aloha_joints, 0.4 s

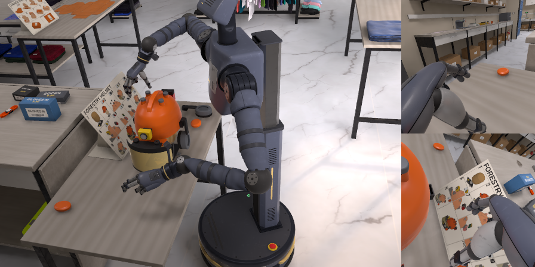R joints 64 87 -64 133 72 -59 34, 423 -296 273, -5 3 -100, 96 29 -3, 92, tips 15 -7 125, 23 100 125, 7 101 126, -10 40 66, -22 39 59. L joints 3 54 -40 120 -26 -45 114, 510 222 130, 56 -39 -74, -82 -41 -40, 88, tips 15 4 125, 24 -98 126, 7 -99 125, -10 -40 66, -21 -39 59. Torso joints 737. Base. Camera 416 1396 1163, -13 -81 -58, -97 22 -9
[0.058, 0.940, -0.694, 2.099, -0.456, -0.779, 1.984, 0.92, 0.015, 0.004, 0.125, 0.024, -0.098, 0.126, 0.007, -0.099, 0.125, -0.010, -0.040, 0.066, -0.021, -0.039, 0.059, 1.113, 1.522, -1.125, 2.319, 1.258, -1.029, 0.592, 0.96, 0.015, -0.007, 0.125, 0.023, 0.100, 0.125, 0.007, 0.101, 0.126, -0.010, 0.040, 0.066, -0.022, 0.039, 0.059, 0.737, 0.000, 0.000, 0.000]

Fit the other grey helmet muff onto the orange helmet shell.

[0.058, 0.939, -0.695, 2.099, -0.456, -0.780, 1.983, 0.92, 0.015, 0.005, 0.125, 0.024, -0.099, 0.126, 0.007, -0.099, 0.125, -0.010, -0.040, 0.066, -0.021, -0.039, 0.058, 1.040, 1.475, -1.172, 2.369, 1.050, -1.349, 1.118, 0.95, 0.015, -0.007, 0.125, 0.023, 0.099, 0.126, 0.007, 0.101, 0.126, -0.010, 0.040, 0.065, -0.021, 0.039, 0.059, 0.737, 0.000, 0.000, -0.001]
